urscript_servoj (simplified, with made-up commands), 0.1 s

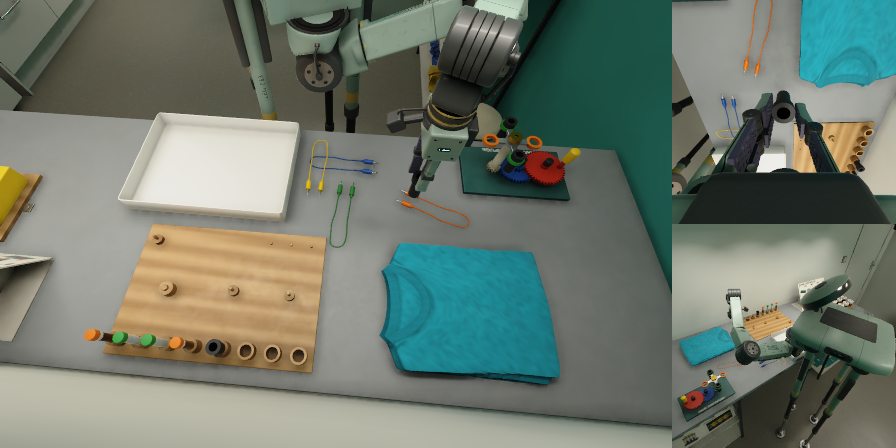R joints -72 110 63 110 61 107 68, 614 77 249, 0 0 -100, 90 -43 0, 28. Torso joints 617. Base. Camera 875 -183 720, -42 14 -90, 33 95 0
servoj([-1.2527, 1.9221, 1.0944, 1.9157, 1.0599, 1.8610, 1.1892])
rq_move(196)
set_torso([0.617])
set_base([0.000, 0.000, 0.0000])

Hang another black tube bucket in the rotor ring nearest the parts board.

servoj([-1.4246, 1.9115, 1.0831, 1.9303, 1.0574, 1.8736, 1.3442])
rq_move(255)
set_base([0.000, 0.000, 0.0001])
